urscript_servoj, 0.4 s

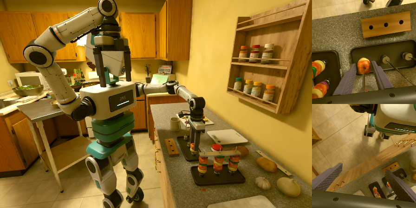R joints 169 24 -128 75 -26 115 -139, 323 -185 1383, 0 0 -100, 0 100 0, 128. L joints 100 12 -104 57 -75 86 -98, 585 98 986, 0 0 -100, -64 77 0, 46. Torso joints 392. Base. Camera 779 -590 1487, -51 79 -33, 84 54 -2
servoj([2.9502, 0.4138, -2.2335, 1.3069, -0.4479, 2.0058, -2.4298]) # right
rq_move(0) # right
servoj([1.7413, 0.2122, -1.8152, 0.9920, -1.3171, 1.4941, -1.7043]) # left
rq_move(163) # left
set_torso([0.392])
set_base([0.000, 0.000, 0.0000])

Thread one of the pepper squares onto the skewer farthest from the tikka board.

servoj([1.8207, 0.1969, -1.7754, 0.9446, -1.2828, 1.5953, -1.7279]) # left
set_base([0.000, 0.000, -0.0002])
